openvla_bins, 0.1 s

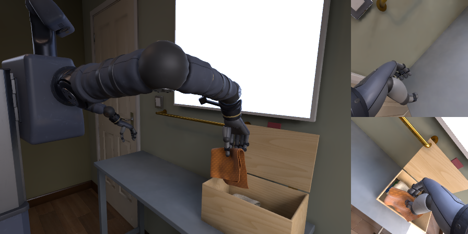R 187 128 706, -16 99 -4, 62 13 78, 4, tips 15 41 122, 22 60 125, 4 60 125, -12 56 122, -27 57 109. L -311 148 1330, 4 98 18, -89 12 -45, 52, tips 14 -14 124, 21 -80 126, 4 -80 126, -12 -81 121, -28 -83 109. Camera 506, 1 -99 -15

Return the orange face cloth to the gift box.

129 133 127 128 128 128 0 128 128 128 128 128 128 128 128 128 128 128 128 128 128 128 128 128 128 128 128 128 138 128 128 128 128 128 128 128 128 128 128 128 128 128 128 128
